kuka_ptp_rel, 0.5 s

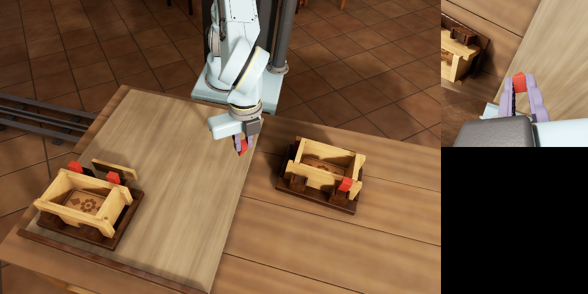R joints -10 23 10 94 -17 67 -34, 551 170 160, 8 11 -99, 57 -82 -5, 16. Torso joints 326. Camera 987 227 689, -60 -16 -78, -26 97 0

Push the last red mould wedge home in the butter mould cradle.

PTP_REL {A1 6.34, A2 2.65, A3 15.04, A4 -0.49, A5 12.80, A6 -9.99, A7 -27.69}
GRIP(0.4)
